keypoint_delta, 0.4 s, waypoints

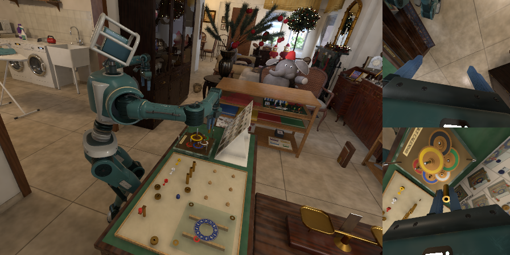R 161 548 1049, -1 100 0, 79 1 62, 15. L -307 472 1482, 0 100 0, -53 0 84, 110. Base. Camera 714, 4 47 88, 100 -9 0

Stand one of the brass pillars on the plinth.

R537505588514501511490500493 L500500500500500500500500500 B500500500
